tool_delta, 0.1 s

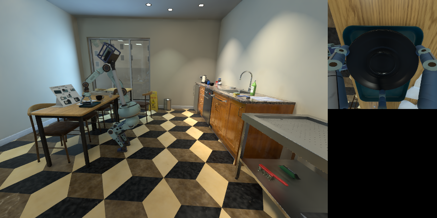R -1033 444 1831, 0 100 1, -86 -1 51, 142, tips 0 -84 144, 73 42 144, -73 42 144. Base. Camera 493, 1 27 96, 100 -2 0

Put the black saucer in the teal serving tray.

R500500503500500500495t499522505i470484507m533482507 B500500500
